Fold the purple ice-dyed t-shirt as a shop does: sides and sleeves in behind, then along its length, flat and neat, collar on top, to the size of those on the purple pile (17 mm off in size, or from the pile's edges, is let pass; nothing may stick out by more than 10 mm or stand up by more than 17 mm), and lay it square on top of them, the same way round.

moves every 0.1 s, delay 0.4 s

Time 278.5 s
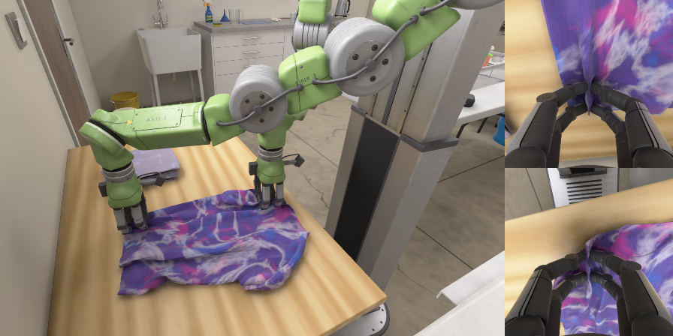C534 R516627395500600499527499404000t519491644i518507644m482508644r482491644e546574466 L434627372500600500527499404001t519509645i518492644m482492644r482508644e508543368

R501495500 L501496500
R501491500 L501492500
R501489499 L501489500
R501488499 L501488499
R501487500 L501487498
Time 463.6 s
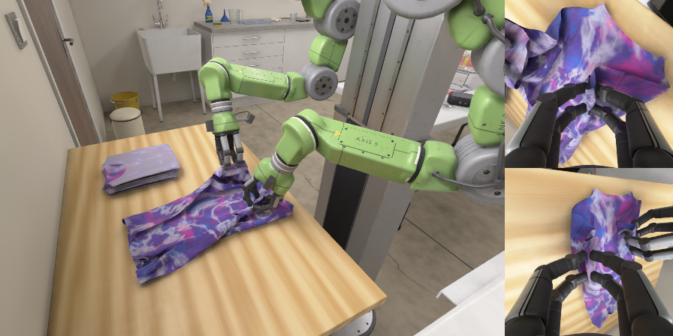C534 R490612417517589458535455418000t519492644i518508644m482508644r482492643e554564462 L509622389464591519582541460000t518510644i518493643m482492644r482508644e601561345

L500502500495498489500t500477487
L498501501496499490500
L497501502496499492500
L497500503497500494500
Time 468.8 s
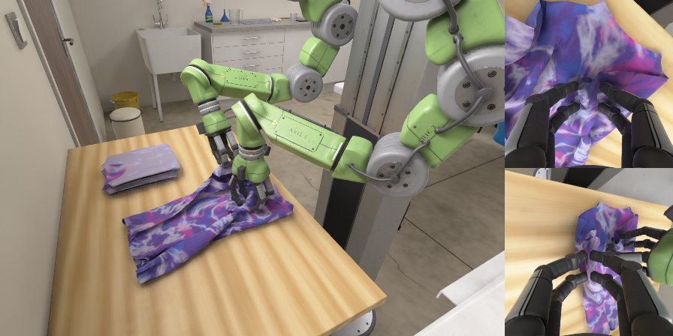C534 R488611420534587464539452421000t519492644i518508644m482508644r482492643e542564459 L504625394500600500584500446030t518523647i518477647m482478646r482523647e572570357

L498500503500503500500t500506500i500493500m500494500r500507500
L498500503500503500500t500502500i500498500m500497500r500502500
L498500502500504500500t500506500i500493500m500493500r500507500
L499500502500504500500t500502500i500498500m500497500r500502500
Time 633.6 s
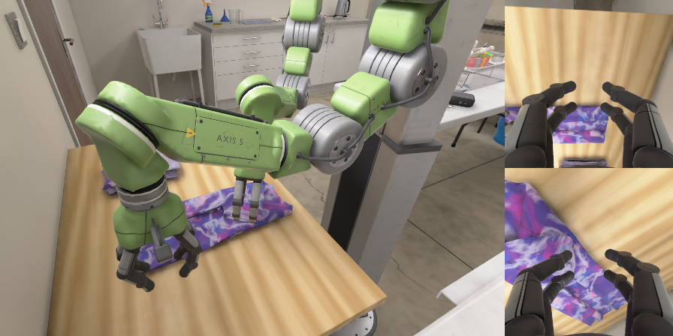C534 R502611371491597478492478403048t518468647i518532647m482532647r482468647e535570454 L470597321499600500411499454038t519527647i518473647m482473647r482527647e536556356

R498500503500502500500 L496499505 B500499506
R497499504499502500500 L495499506500502500500 B499499509
R497499505499502500500 L493499507499503500500 B499499511
R496499506500503500500 L491498510499503500500 B499498514
R495499506500504500500 L489498511500503500500 B499498517
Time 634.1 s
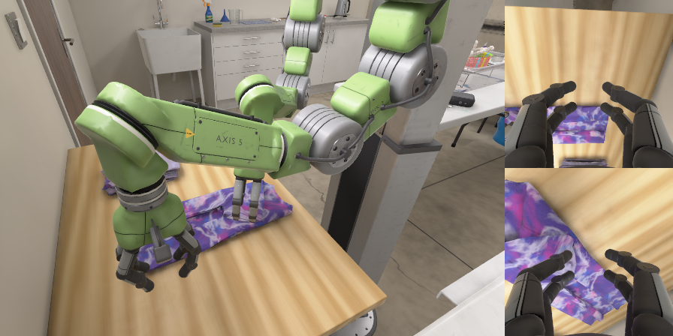C534 R502611371491597479492478403048t518468647i518532647m482532647r482468647e535570454 L470598321499600500411500454038t519527647i518473647m482473647r482527647e536556356

R494500507500504500500 L487499512500504500500 B499498519
R493500508500504501500 L486499513500504500500 B499498520
R493500509500504501500 L485500513500504500500 B499497522
R493499509500505500500 L485499514500505501500 B499497523
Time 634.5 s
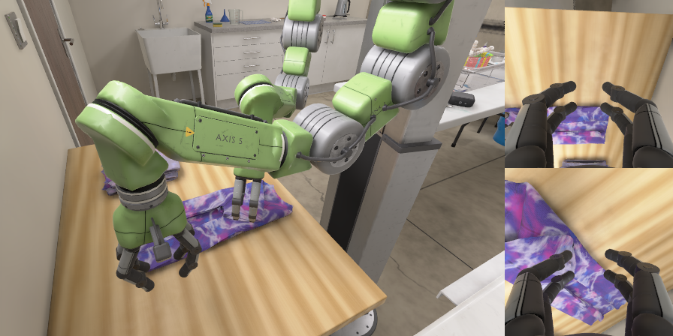C534 R502611371491597478492478403048t518468647i518532647m482532647r482468647e534570455 L470597321500600499411500454038t519527647i518473647m482473647r482527647e536556355

R493499509500505500500 L485499515500505501500 B499497524
R492499509500505500500 L484498515500505501500 B499497524
R492500509500505500500e500499502 L484499515500505500500e488502501 B499497524
R492500509500505500500e501499504 L484499515500505500500 B499497523
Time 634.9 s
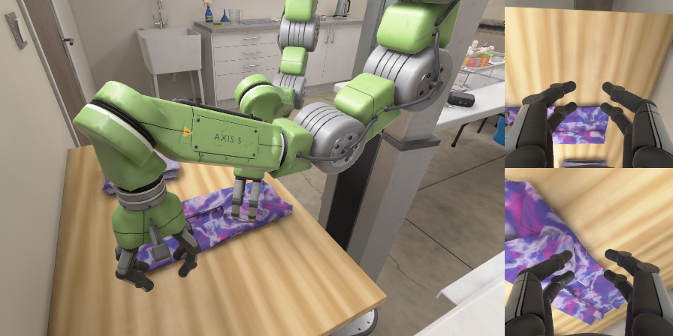C534 R502611371491597478492477403048t518468647i518532647m482532647r482468647e532570456 L470598321500600499411500454038t519527647i518473647m482473647r482527647e536555355

R493500509500504500500e501500504 L485500514500504500500 B499498523
R494499508500504500500e501500504 L486499513500504500500 B499498522
R494499507500504501500e501500503 L487499512500504501500 B499498520
R495499507500504501500e501500503 L488499511500504501500 B499498517
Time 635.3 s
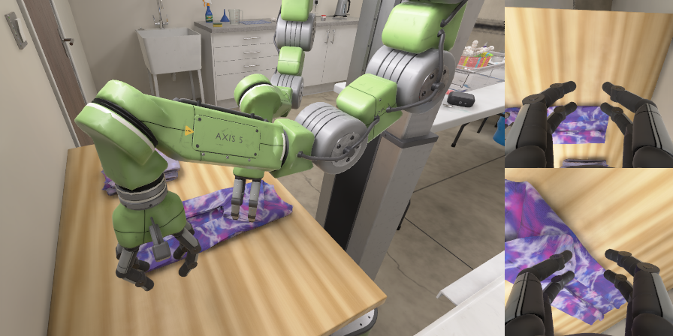C534 R502611371491597478491478403048t518468647i518532647m482532647r482468647e530570456 L470597321500600499411500454038t519527647i518473647m482473647r482527647e537555354

R496500506500503500500e501500503 L490499510500503500500 B499498515
R496500505500502500500e500500502 L492499508500502500500 B499498513
R497500504500502500500e500500501 L494499506500502500500 B499499511
R498499504e500501501 L496500505 B499499507
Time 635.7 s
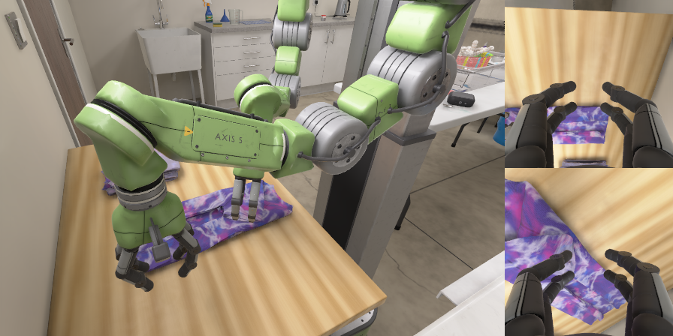C534 R502611371491597478492478403048t518468647i518532647m482532647r482468647e528570457 L470597321500600499411499454038t519527647i518473647m482473647r482527647e537554354

L498499503 B500499504
hold
hold
hold
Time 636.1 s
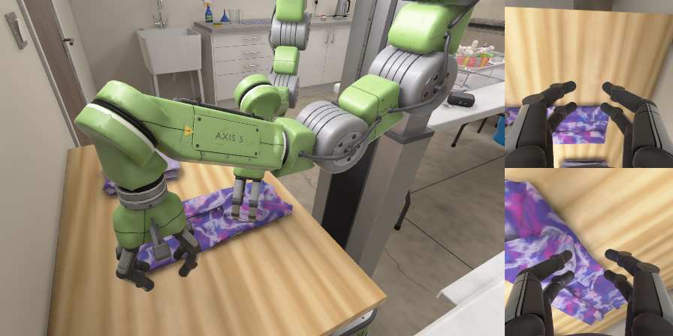C534 R502611371491597478492477403048t518468647i518532647m482532647r482468647e527570457 L470597321500600499411500454038t519527647i518473647m482473647r482527647e537554354

hold
hold
R499499503500497500500
R497498505501494501500t500501500i500499500r500501500
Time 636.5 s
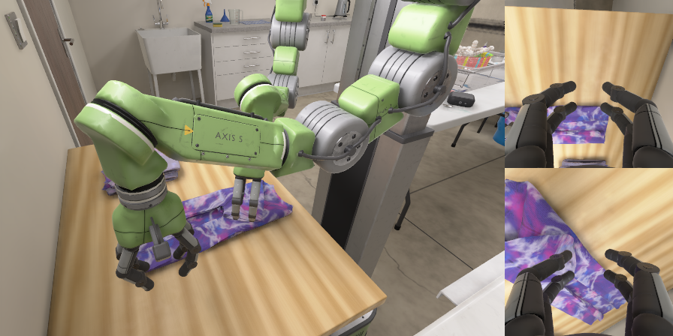C534 R502611372491597478492478403048t518468647i518532647m482532647r482468647e527570457 L470597321500600499411500454038t519527647i518473647m482473647r482527647e537554354

R495497506501492501500
R494497506501491501500m500498500
R493497506501490501500m500499500
R492498506501489501500t500501500i500499500r500501500
R491498507501489501500
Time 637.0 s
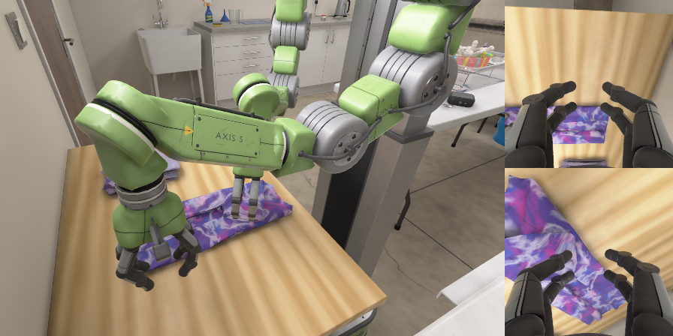C534 R501611372492597478496478403048t518468647i518532647m482532647r482468647e527570458 L470597321500600499411500454038t519527647i518473647m482473647r482527647e537554354

R490497507501488501500i500499500m500498500
R490497507501488501500m500499500
R488497507502487501500t500501500i500499500m500499500r500501500
R487497507502487502500
